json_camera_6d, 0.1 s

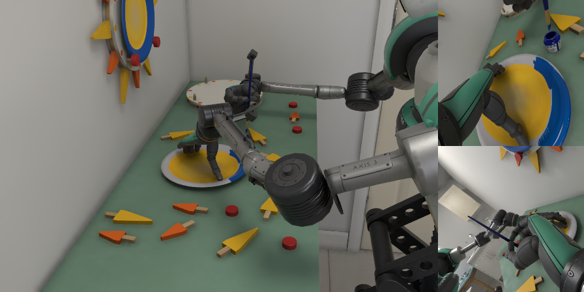R 81 -118 1202, 38 36 -85, -92 12 -36, 0, tips 18 38 106, 19 54 108, 7 45 62, -10 43 56, -22 42 51. L -32 56 1200, 2 88 47, 41 42 -81, 96, tips 16 37 106, 21 -130 107, 4 -130 108, -13 -131 105, -31 -125 83. Base. Camera 603, -3 -89 -46
{"right": {"position": [0.081, -0.118, 1.202], "rotation": [0.026, -0.923, -0.383, -0.924, 0.124, -0.362], "gripper": 0.000, "thumb": [0.018, 0.038, 0.106], "index": [0.019, 0.054, 0.108], "middle": [0.007, 0.045, 0.062], "ring": [-0.010, 0.043, 0.056], "little": [-0.022, 0.042, 0.051]}, "left": {"position": [-0.032, 0.056, 1.200], "rotation": [0.913, -0.209, 0.349, 0.406, 0.418, -0.813], "gripper": 0.096, "thumb": [0.016, 0.037, 0.106], "index": [0.021, -0.130, 0.107], "middle": [0.004, -0.130, 0.108], "ring": [-0.013, -0.131, 0.105], "little": [-0.031, -0.125, 0.083]}, "base": [0.000, 0.000, 0.000]}

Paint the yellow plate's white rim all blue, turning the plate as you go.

{"right": {"position": [0.080, -0.108, 1.208], "rotation": [0.018, -0.918, -0.397, -0.924, 0.136, -0.357], "gripper": 0.000, "thumb": [0.020, 0.059, 0.095], "index": [0.026, 0.030, 0.081], "middle": [0.007, 0.045, 0.062], "ring": [-0.010, 0.043, 0.056], "little": [-0.022, 0.042, 0.051]}, "left": {"position": [-0.032, 0.060, 1.201], "rotation": [0.916, -0.207, 0.343, 0.400, 0.418, -0.816], "gripper": 0.096, "thumb": [0.014, 0.036, 0.107], "index": [0.021, -0.129, 0.107], "middle": [0.005, -0.131, 0.108], "ring": [-0.013, -0.131, 0.105], "little": [-0.031, -0.125, 0.083]}, "base": [0.000, 0.000, 0.000]}
